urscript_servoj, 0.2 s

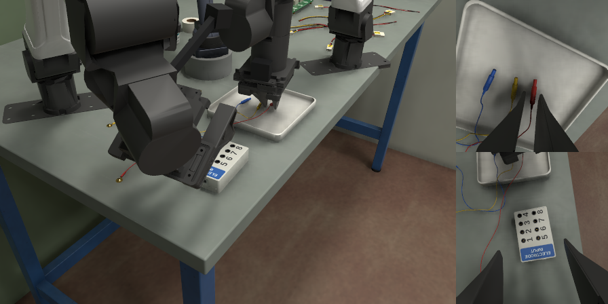R joints 14 31 82 83 61 58, 349 -110 948, -35 41 -84, 75 66 1, 75. L joints 57 15 111 54 90 18, 200 57 871, 0 -1 -100, 64 77 -1, 17. Camera 792 -233 1245, -76 27 -60, 33 95 1
servoj([0.2422, 0.5458, 1.4322, 1.4476, 1.0659, 1.0104]) # right
rq_move(2) # right
servoj([0.9978, 0.2534, 1.9419, 0.9380, 1.5654, 0.3067]) # left
rq_move(199) # left

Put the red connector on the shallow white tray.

servoj([0.9978, 0.2533, 1.9265, 0.9587, 1.5654, 0.3067]) # left
rq_move(188) # left
